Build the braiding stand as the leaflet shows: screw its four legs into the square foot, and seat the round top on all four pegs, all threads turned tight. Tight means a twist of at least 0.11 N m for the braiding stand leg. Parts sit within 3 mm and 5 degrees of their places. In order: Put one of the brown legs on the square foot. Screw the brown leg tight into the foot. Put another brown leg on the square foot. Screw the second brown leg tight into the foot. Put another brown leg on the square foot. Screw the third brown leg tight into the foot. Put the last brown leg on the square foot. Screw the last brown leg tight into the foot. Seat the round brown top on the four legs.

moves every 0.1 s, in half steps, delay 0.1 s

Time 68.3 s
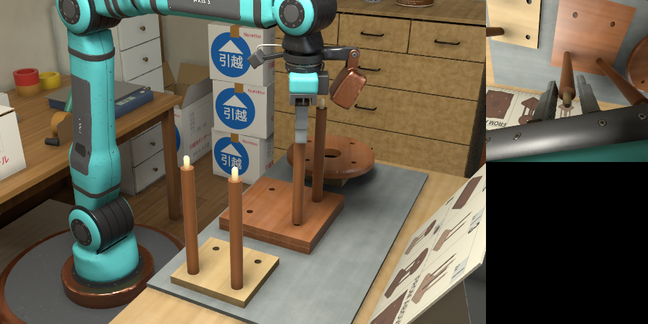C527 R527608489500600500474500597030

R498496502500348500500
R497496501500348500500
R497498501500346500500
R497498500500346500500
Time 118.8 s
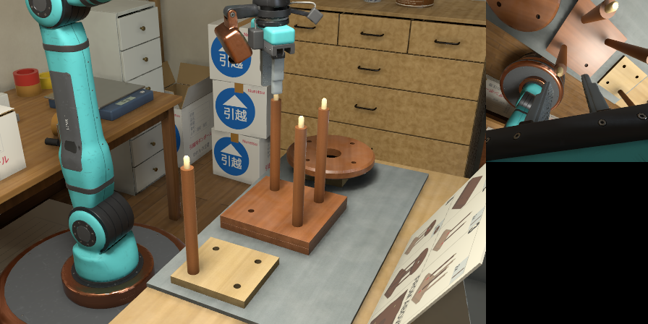C527 R513594519500600501551501414044

R432492388498380499500
R429496384499382499500
R428500382497382500500
R427500380498382501500
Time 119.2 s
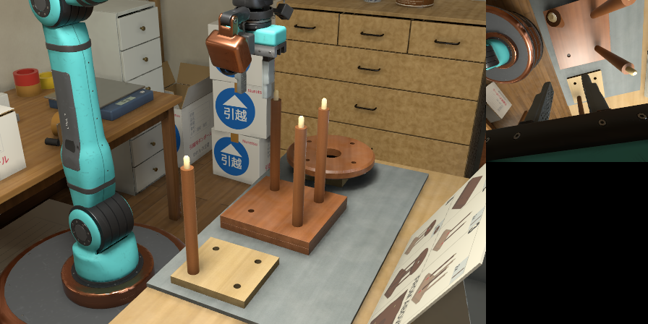C527 R502593500500600501596500471044

R427500378498380501500
R426500377498380500500
R425502376498378500500
R426502376498378500500
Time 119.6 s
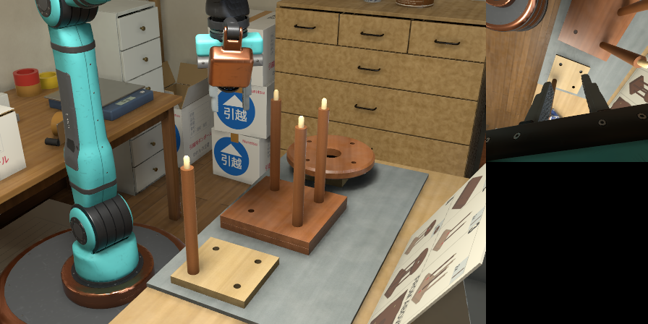C527 R491593480500600501594500535044

R427502381498382499500
R433502388497390501500
R444500408497412500500
R458500433499434501500
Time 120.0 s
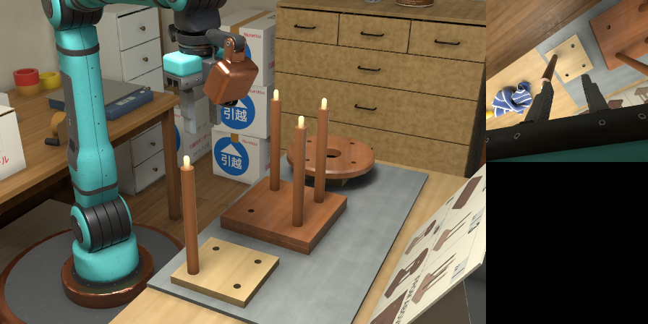C527 R481593464500600500562499579044

R474498459498460501500
hold
hold
R498498501500498500500
